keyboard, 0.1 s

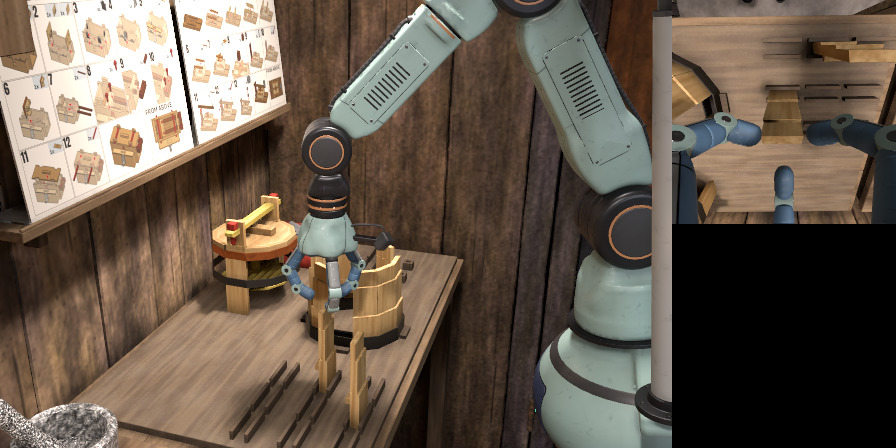R -15 502 985, -1 100 0, -76 0 -65, 43, tips 0 -30 132, 26 15 133, -25 15 132. Base. Camera 675, 0 35 94, 100 0 0

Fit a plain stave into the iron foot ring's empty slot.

> d1 f10 w1
